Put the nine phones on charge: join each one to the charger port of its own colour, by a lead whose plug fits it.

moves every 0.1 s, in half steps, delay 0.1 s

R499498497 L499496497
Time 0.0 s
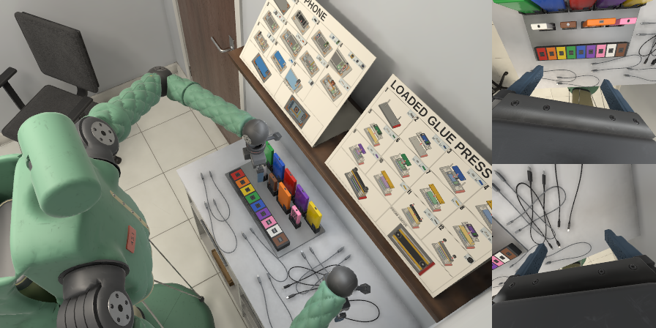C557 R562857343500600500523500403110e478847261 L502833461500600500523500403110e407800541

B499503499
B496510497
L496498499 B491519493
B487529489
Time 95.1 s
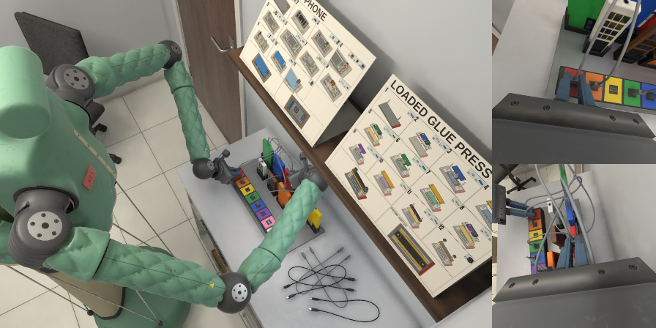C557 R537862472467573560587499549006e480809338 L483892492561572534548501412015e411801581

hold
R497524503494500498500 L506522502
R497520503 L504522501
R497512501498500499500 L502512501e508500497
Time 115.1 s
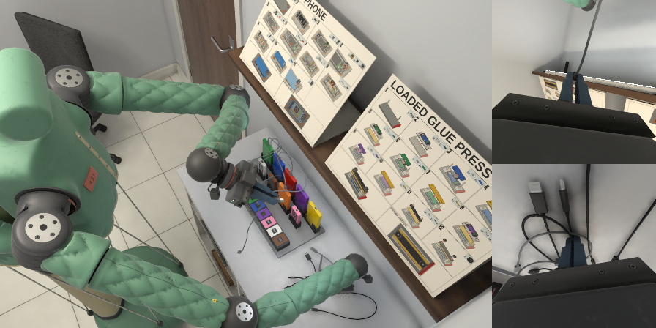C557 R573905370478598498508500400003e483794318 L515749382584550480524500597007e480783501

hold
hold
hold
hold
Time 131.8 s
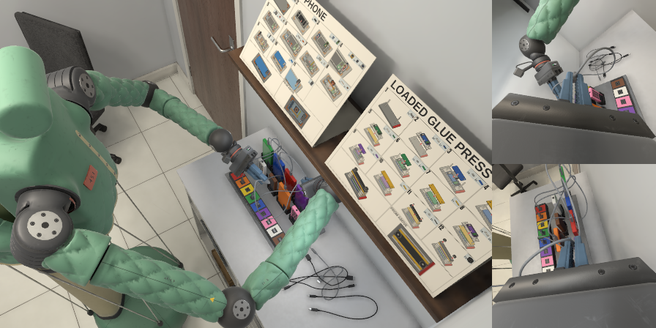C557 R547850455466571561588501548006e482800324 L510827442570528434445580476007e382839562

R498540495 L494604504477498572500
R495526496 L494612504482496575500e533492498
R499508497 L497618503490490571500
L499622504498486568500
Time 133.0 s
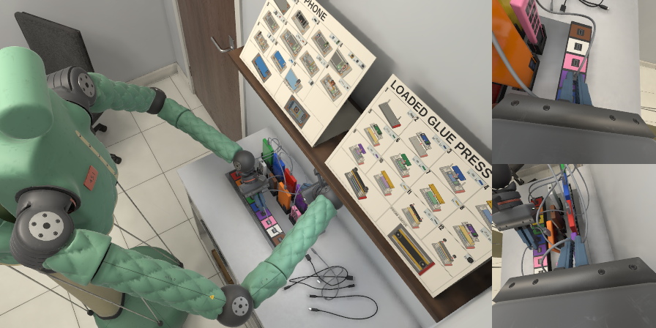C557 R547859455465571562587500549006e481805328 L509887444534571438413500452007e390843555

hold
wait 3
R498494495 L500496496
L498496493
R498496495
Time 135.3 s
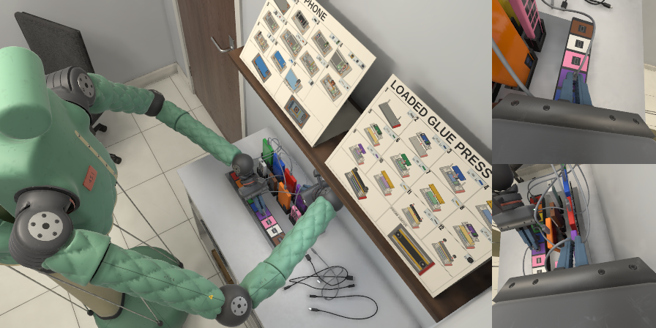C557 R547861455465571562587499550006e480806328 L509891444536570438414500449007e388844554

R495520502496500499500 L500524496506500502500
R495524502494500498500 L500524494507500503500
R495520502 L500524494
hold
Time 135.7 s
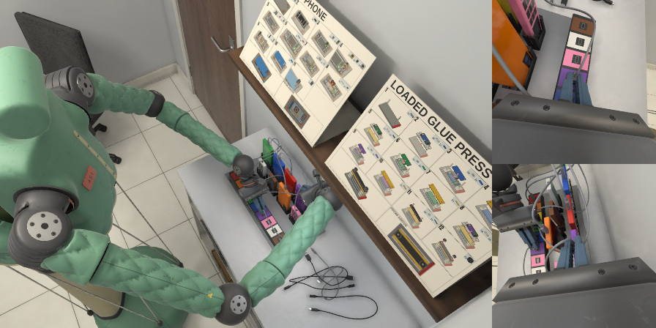C557 R547862455466572561587499550006e480806330 L509892443535571439414500449007e389845553

hold
R495518502 L500522494
R496508499500500500500 L499512497502500501500
R497498497502500501500 L498502499498500499500
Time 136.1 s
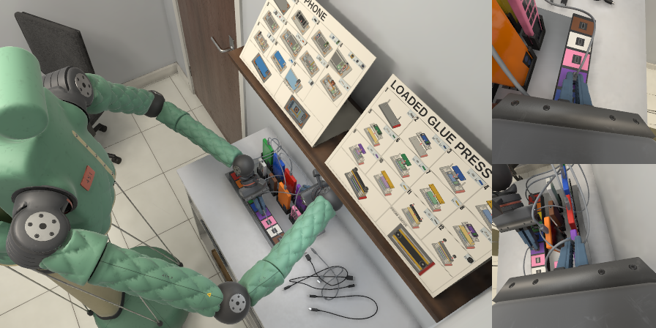C557 R547862455466572561587499550006e480806330 L509892443535571439414500450007e390845553

R497496497502500501500 L498500499
hold
hold
R495496496501500498517 L498500499501500498516
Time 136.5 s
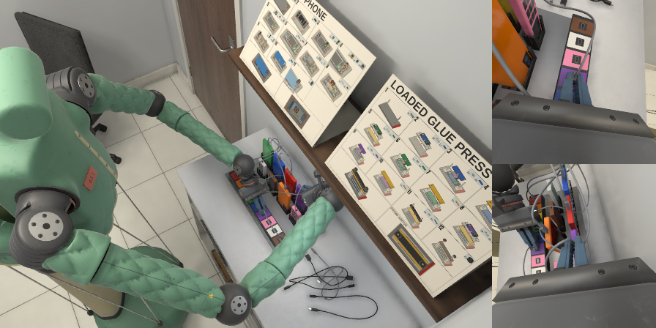C557 R547862455465570562587500550006e480807329 L509892444535570438413499450007e389845554

hold
hold
hold
hold
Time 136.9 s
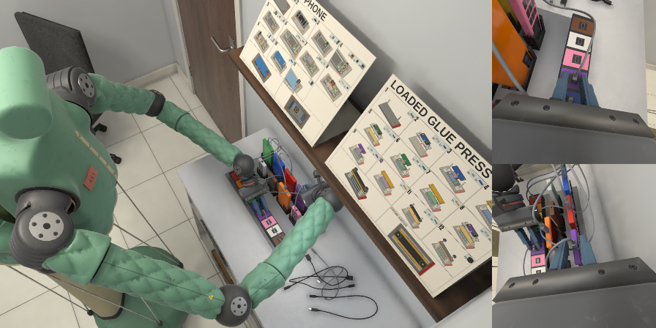C557 R547862455465570562587499550023e480807329 L509893444535570438413499450023e389845554

hold
R500494496 L496492500
R504488491 L493486506
R509476482e512484509 L490474515499500502500
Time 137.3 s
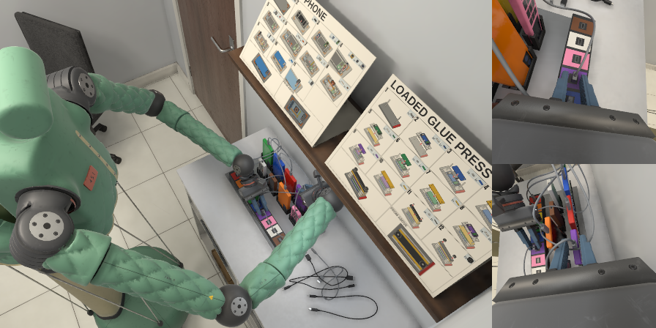C557 R547862454465571562587499550023e480807328 L509892444535570438413499450023e388844554

R515462472 L483462528
R522448459500500500500 L476446540
R526436450 L469432553
R528430444 L469414554501498503500
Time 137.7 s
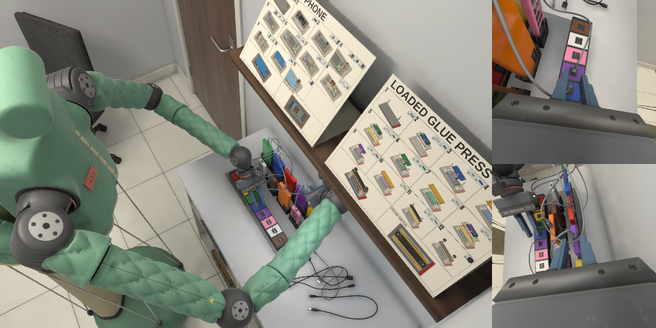C557 R551854448465571562587499550023e481803325 L505884450535571438414498450023e386840559

R530426439499502502500e515462482 L470394546502498507500
R530432426492508510500e516456480 L477378528504496512500
R531446403481518523500e515454478 L486368510507496515500
R525472390471528536500e512460481 L494364489510494519500
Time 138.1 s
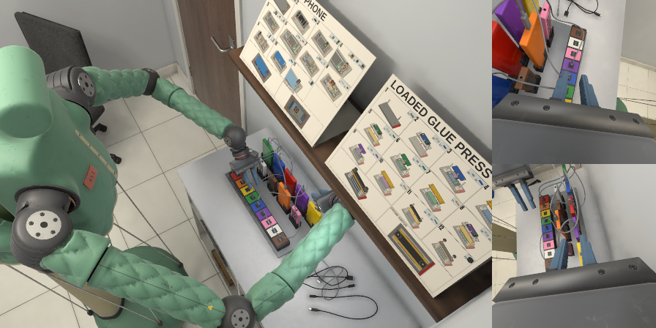C557 R558840435464571560588505547023e483795317 L500862459532574440415495448023e384830571

R518500385464536544500e511468487 L500366472512492519500
R509524392459542546500e509478493 L506370457514488520500
R502536398455544545500e508482497 L509378448516486519500
R500538404453544544500e507484503 L512390434521482519500
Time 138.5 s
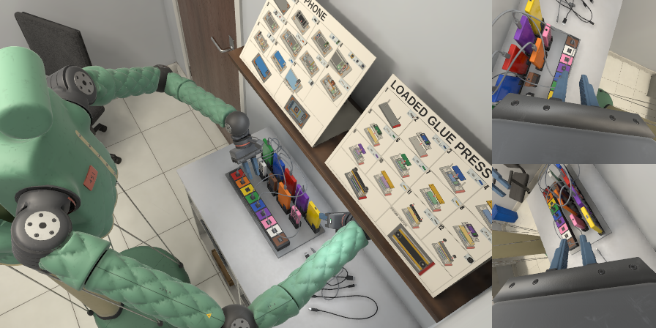C557 R562842412456574551590542516023e483788309 L500836453525582449420488441023e399824570

R500540404452544542500e508488507 L518404419526480516500
R497542407451544539500e508492512 L522428403530476511500
R497544407450544536500e509494516 L527456390533472504500
R497546407448546536500e509494521 L527488384534470494500
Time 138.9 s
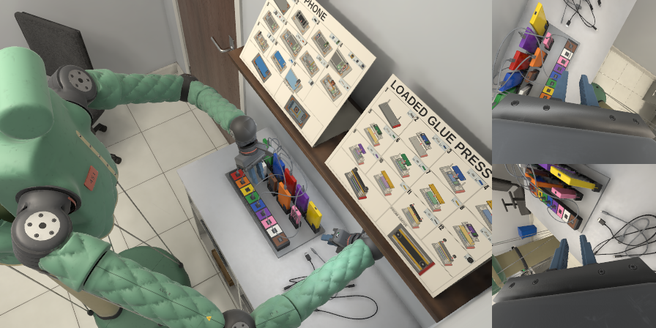C557 R562851393449576540571564471023e483785306 L505819437523592469432492427023e429821554

R495546406446548535500e513500527 L528516382534472485500
R493546412445546532500e512500530 L527538388529476479500
R492548414444546530500 L526554392525478473500
R491548417442544529500 L525566400518482468500
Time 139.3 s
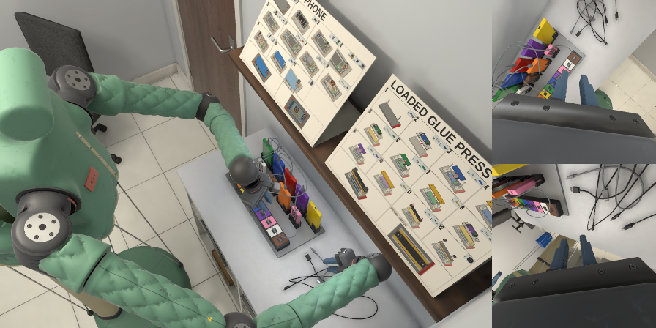C557 R562861374442576529538557428023e483783304 L512823413536593496448517416023e450820527

R490552419440544528500 L524572402515486465500
R488558425441544527500 L525564407513490466500
R484568425439544524500 L523550406510494469500
R482572442448536519500 L518530424505496476500
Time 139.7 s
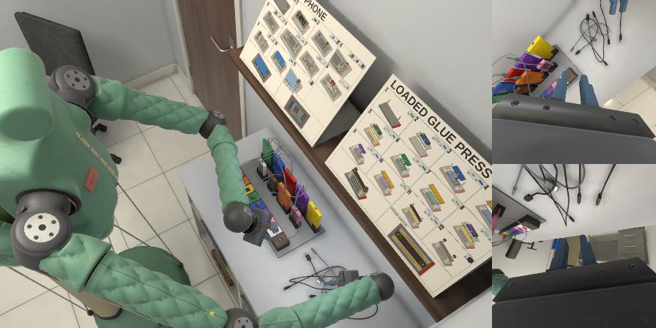C557 R561873357434573518502525403023e484785308 L518837392556582511463537415023e457823506

R480572462461524513500e516540594 L510510452502498484500e513496456
R480560484477512509500 L505500481
R486534497490504503500 L500496496
R490514503
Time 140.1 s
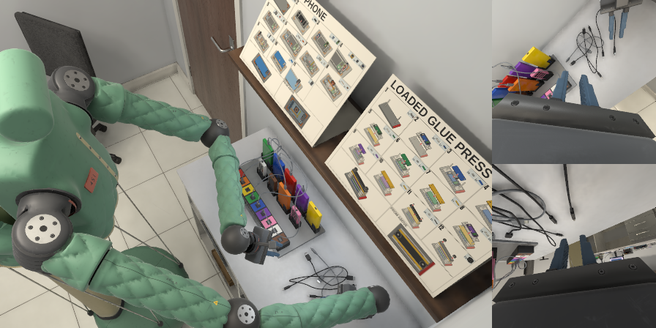C557 R558888349430570511485500401023e484791316 L520839382563576514468542415023e459823496

hold
hold
hold
hold
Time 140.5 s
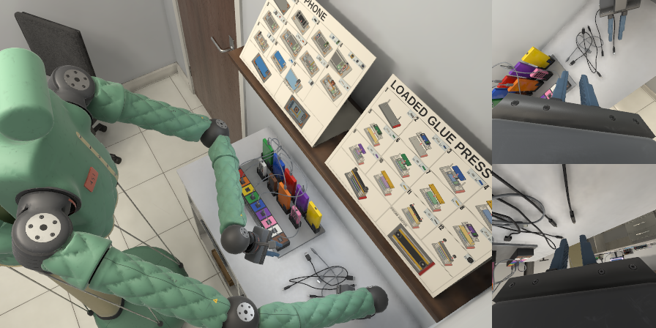C557 R558889349430571511485500401023e484792317 L520839382563576514468542415023e459823495

hold
hold
L498498506
L497498507
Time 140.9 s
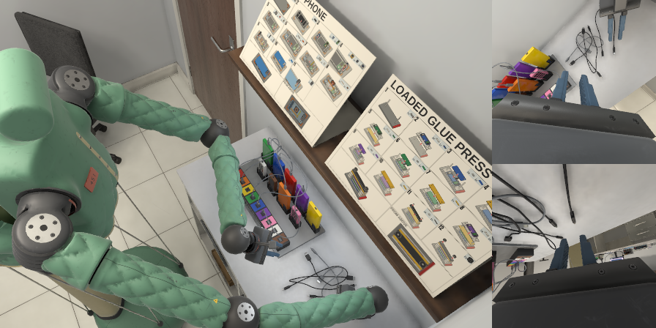C557 R558889349430571511485500401023e484792318 L520839382563576514468542415023e459823496

hold
hold
hold
R492518499
R489540496
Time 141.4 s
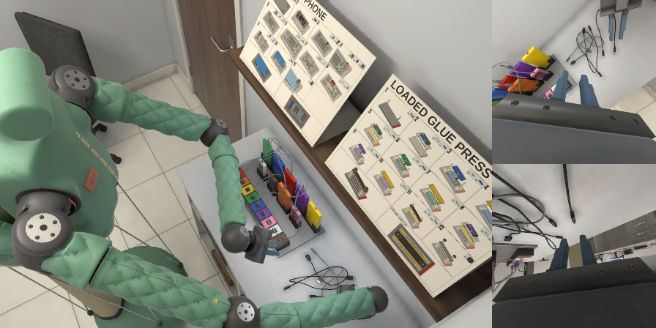C557 R558889349430571511485500401023e484792318 L520839383563576514468542415023e459823496

R480554497498502499500
R477550500
R474544501
R473534505
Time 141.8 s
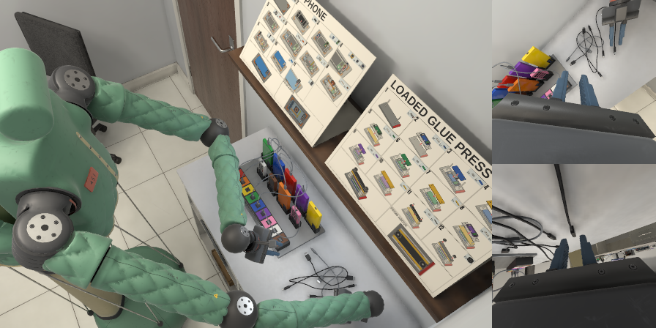C557 R556899348430571511484500401023e483798323 L520839383563576513468542415023e459823496

R480516501500500500500
R487502501
hold
hold
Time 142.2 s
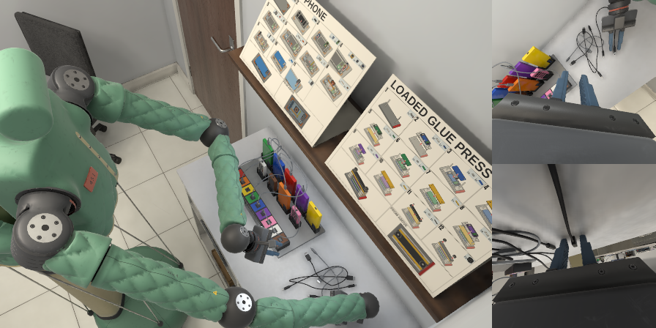C557 R554904348430570511484500401023e482801326 L520839383563576514468542415023e459823496

R489500502500500500477 L499498502500500500519
hold
hold
hold
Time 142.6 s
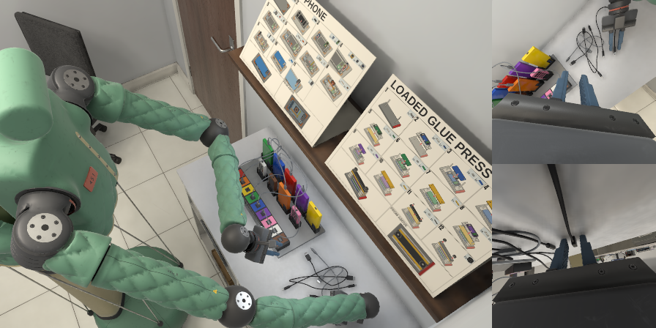C557 R554904348430570511484500401016e482802327 L520839383563576514468542415026e459823496

R488500504
hold
R488494504 L496498494498498499500
R490482503 L493502480496494499500
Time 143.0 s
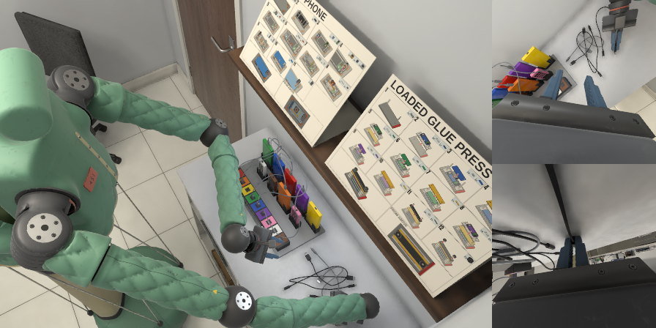C557 R554904348430570511484500401007e482802327 L520839383563576514468542415042e459823496

R495462502 L485506454489486496500
R496440500e510474491 L478510428479472492500
R497418501499498497500e511458472 L471512401468460488500
R498398499497494492500e513446456 L469512390461454483500
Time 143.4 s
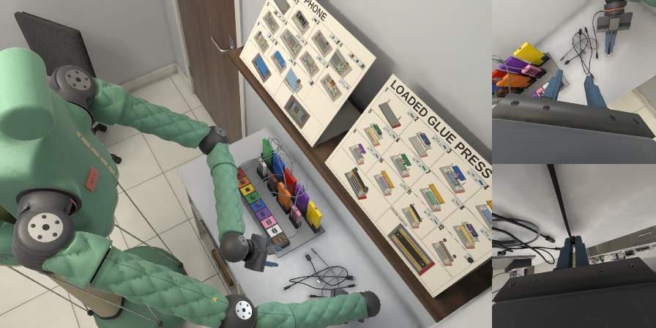C557 R554899349430570511484500401007e482798318 L518841374564576514478536409042e457827486

R504384500492486486500e510436452 L477516393458454482500
R510374502487474478500e512424457 L485526398458458482500e452536390
R516374504483464472500e516416470 L504534429467468485500e463524422
R520372503476456467500e517408477 L524540466480482490500e481510459
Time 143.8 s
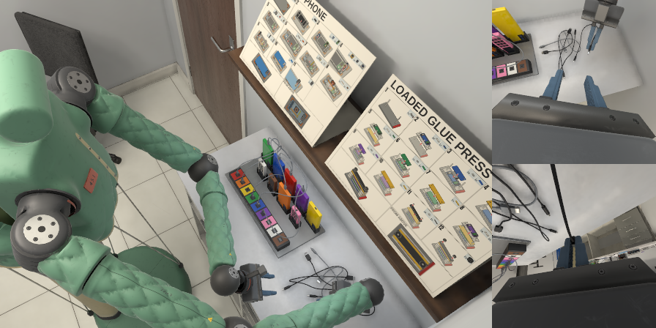C557 R555877348437577500494496400007e482782301 L514846352567572515512509401042e447837463

R521380502472450468500e518412487 L532534499
R521384502468446466500e515416493 L522520510
R516386502463444469500e516416502 L509506505
R511388498459444472500e516418508
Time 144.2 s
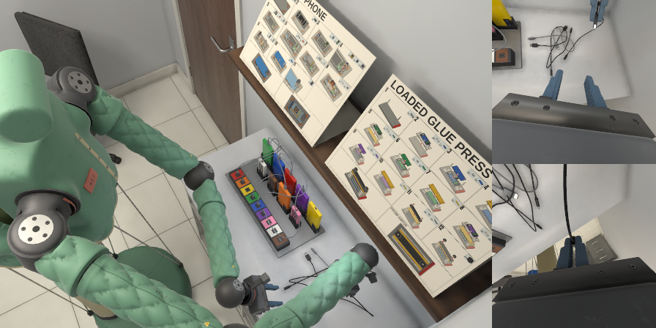C557 R560853348463587467525475406007e484762294 L519853348569571514520500402042e445839458

R505390498455444477500e517422517
R501388498452442480500e514420518
R493388502448444485500e513422522 Le502496494
R487384501444448489500e509422521
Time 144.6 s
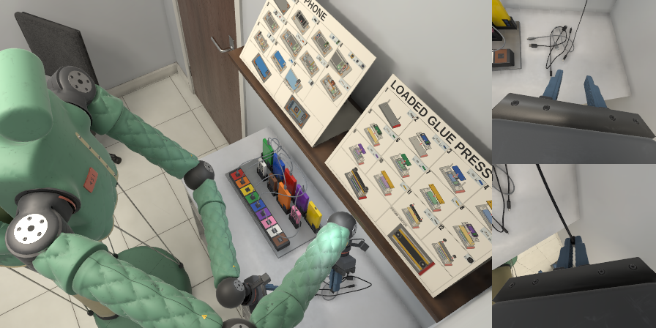C557 R561830347499575434551443435007e485743293 L519853347569571514520500402042e445838458

R478382500443452498500e508420524
R471378498444456507500e504414523
R463376497447464514500e497408518
R457376494454472521500e491388524
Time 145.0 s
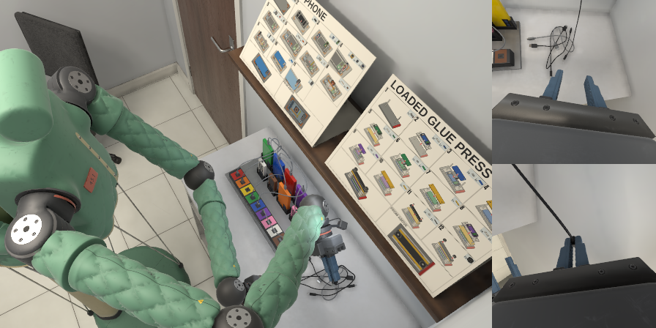C557 R558807347529544415564425483007e486724295 L520853348569571514520500402042e445839458

R452376490461476530500e482376525
R451376488472482539500e469380509
R450376485484488547500e454394485
R453380482497492552500e445416464
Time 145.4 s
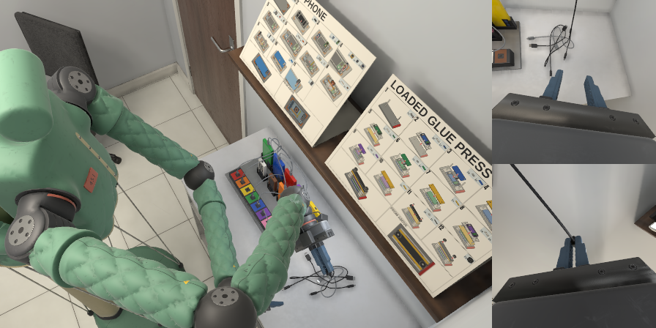C557 R549782344539527412578439516007e481698297 L519853348569571514520500402042e445839458

R459388478510494557500e439436447
R465392478523494562500
R470414482533496560500
R477442487538496553500
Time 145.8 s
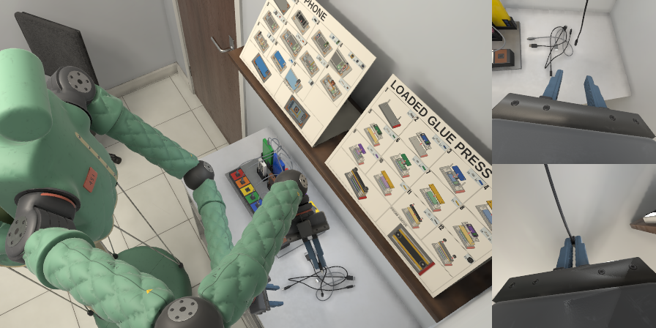C557 R541759340530545416594474520007e467682286 L519853347569571514520500402042e445839458

R483470494534496541500
R490494498520498525500
R492504503510500512500
hold
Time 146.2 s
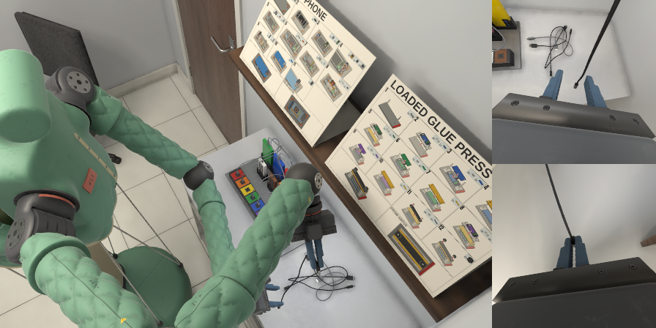C557 R538751337515569429598498520007e459683276 L519853347569571514520500402042e445839459

hold
hold
hold
hold
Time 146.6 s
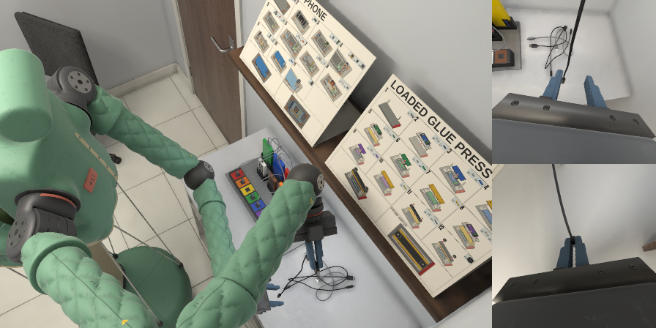C557 R538752337514571430598500519007e459683275 L520853348569571514520500402042e445839459

hold
R498498506 L497496501
R497498507 L497496501
hold
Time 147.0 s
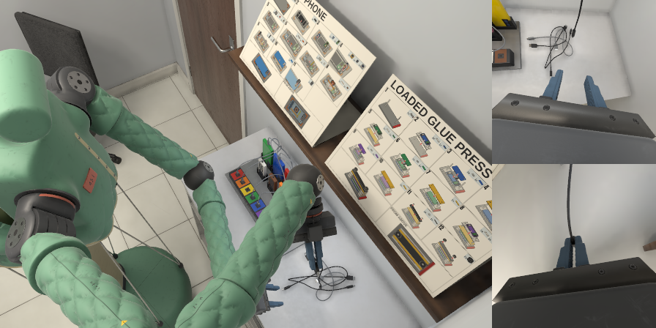C557 R538752337514571431598500519007e459683275 L519853347569571514520500402042e445839458

L497496501
hold
hold
hold
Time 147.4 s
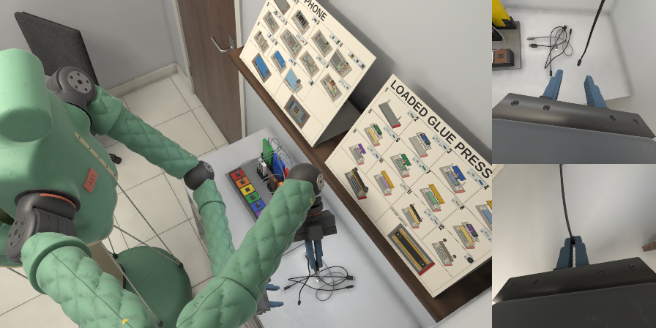C557 R538753338514571430598500519007e460683275 L519853347569571514520500402042e445839458

hold
hold
hold
hold
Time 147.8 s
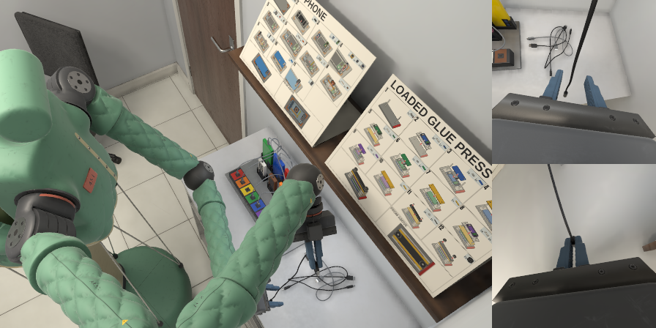C557 R538753338514571430598500519007e460683275 L519853347569571514520500402042e445839458

hold
hold
hold
hold
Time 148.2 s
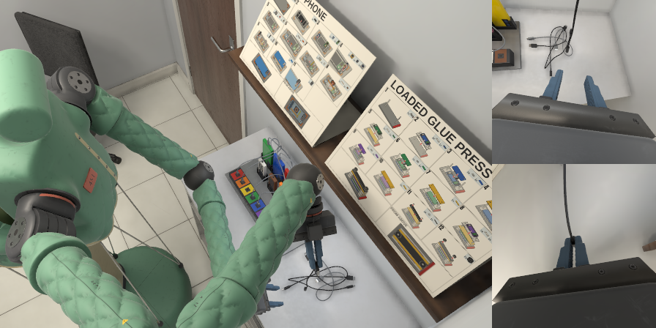C557 R538753338514571430598500519007e460683275 L519853347569571514520500402042e445839458

hold
hold
hold
hold
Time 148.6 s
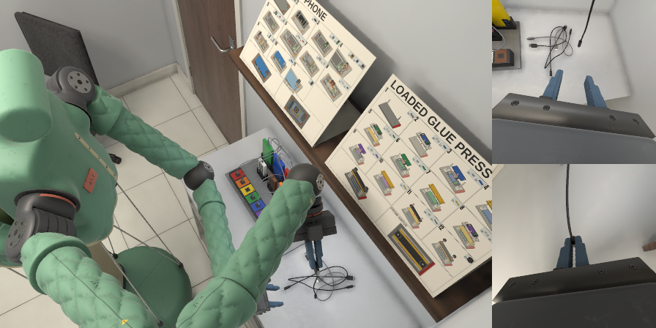C557 R538753338514571430598500519007e460683275 L519853347569571514520500402042e445839458

hold
hold
hold
hold
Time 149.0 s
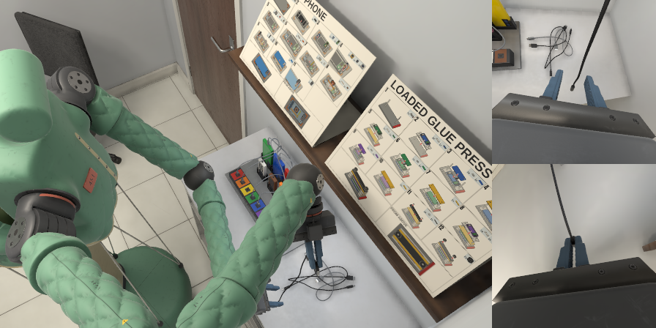C557 R538753338514571430598500519007e460683275 L519853347569571514520500402042e445839458

hold
hold
hold
hold
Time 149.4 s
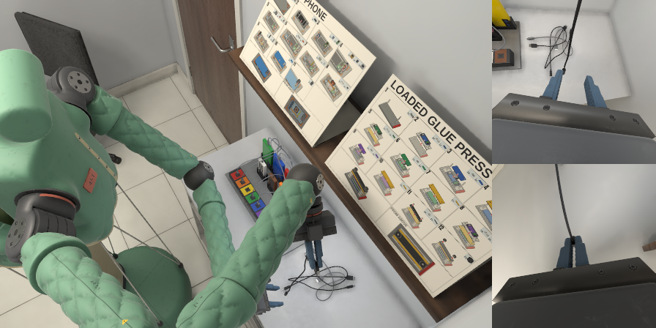C557 R538753338514571430598500519007e460683275 L519853347569571514520500402042e445839458

hold
hold
hold
hold
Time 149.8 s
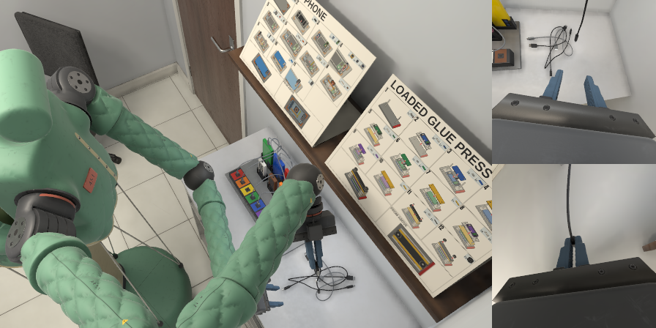C557 R538753338514571430598500519007e460683275 L519853347569571514520500402042e445839458

hold
hold
hold
hold
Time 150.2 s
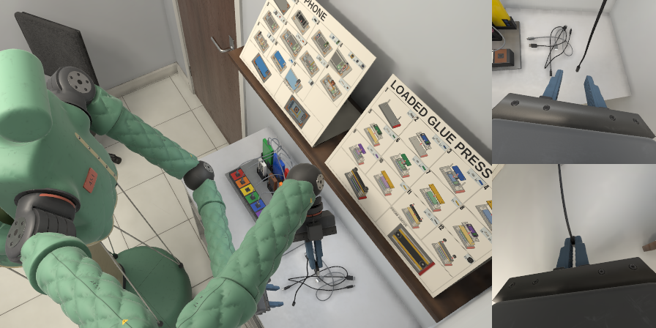C557 R538753338514571430598500519007e460683275 L519853347569571514520500402042e445839458

hold
hold
hold
hold
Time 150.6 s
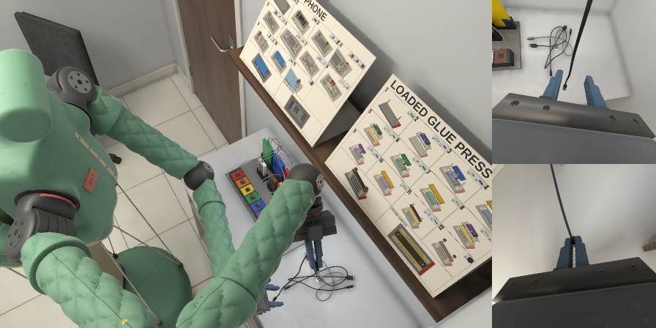C557 R538753338514571430598500519007e460683275 L519853347569571514520500402042e445839458

hold
hold
hold
hold
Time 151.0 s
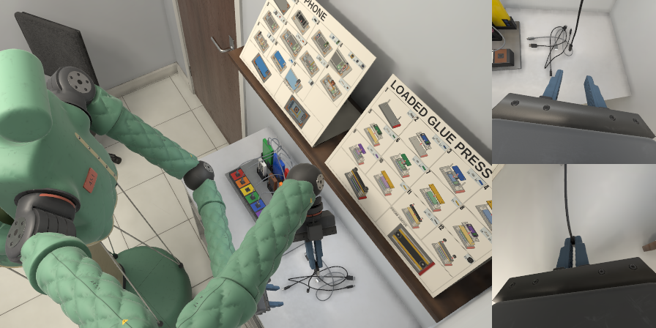C557 R538753338514571430598500519007e460683275 L519853347569571514520500402042e445839458

hold
hold
hold
hold
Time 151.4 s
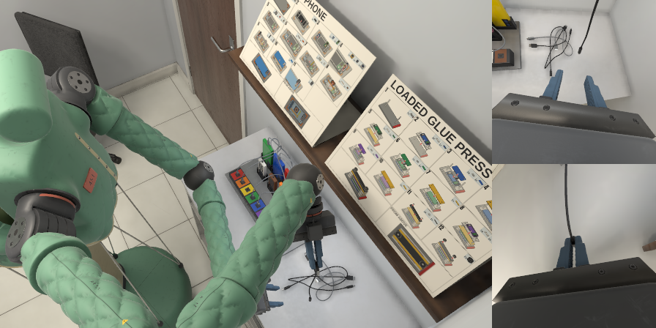C557 R538753338514571430598500519007e460683275 L519853347569571514520500402042e445839458

hold
hold
hold
hold
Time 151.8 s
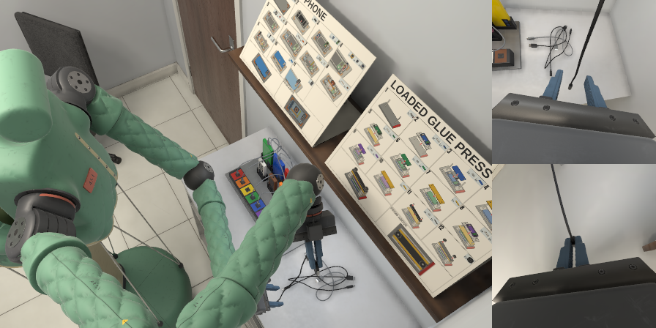C557 R538753338514571430598500519007e460683275 L519853347569571514520500402042e445839458

hold
hold
hold
hold
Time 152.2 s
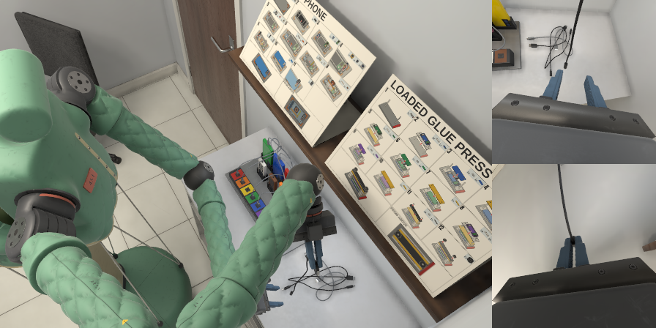C557 R538753338514571430598500519007e460683275 L519853347569571514520500402042e445839458

hold
hold
hold
hold
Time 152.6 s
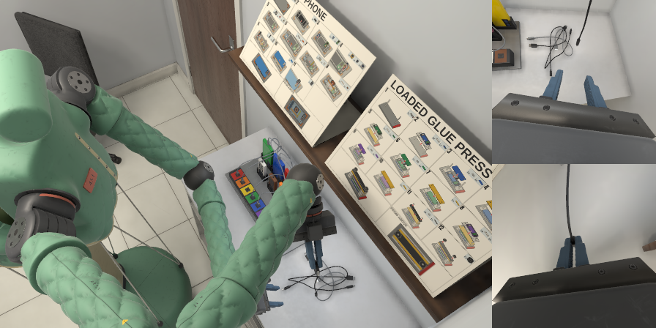C557 R538753338514571430598500519007e460683275 L519853347569571514520500402042e445839458

hold
hold
hold
hold
